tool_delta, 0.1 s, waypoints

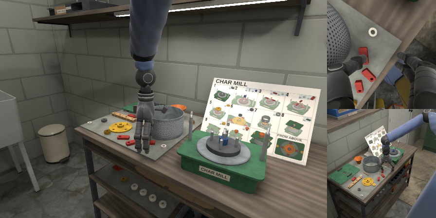R -67 387 651, -1 100 -8, -14 -8 -99, 79, tips 0 -51 176, 15 51 178, -15 50 178. Base. Camera 433, 0 35 94, 100 -1 0

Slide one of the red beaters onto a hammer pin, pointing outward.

R491509506499500500502t500499500i500500500m500500500 B500500500
